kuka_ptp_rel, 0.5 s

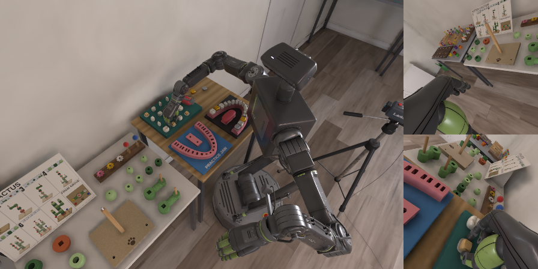R joints 52 66 -65 103 77 -46 -5, 483 -274 44, 0 1 -100, 79 61 1, 12, tips 15 28 125, 15 65 126, 6 43 74, -10 40 66, -22 39 60. L joints -23 78 68 112 87 -99 10, 334 486 327, 0 0 -100, -100 0 0, 96, tips 15 12 123, 21 -106 124, 4 -106 125, -13 -107 122, -28 -104 102. Torso joints 404. Base. Camera 487 647 1124, -12 -59 -80, -98 18 1

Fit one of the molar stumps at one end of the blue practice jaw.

R: GRIP(0.0)
R: SET_thumb({thumb_x 1.0, thumb_y 7.6, thumb_z -2.1})
R: SET_index({index_x 1.6, index_y -8.1, index_z -2.3})
R: SET_middle({middle_x 0.1, middle_y 0.0, middle_z -2.1})
R: SET_ring({ring_x 0.0, ring_y 0.0, ring_z -2.1})
R: SET_little({little_x 0.7, little_y 0.5, little_z -2.1})
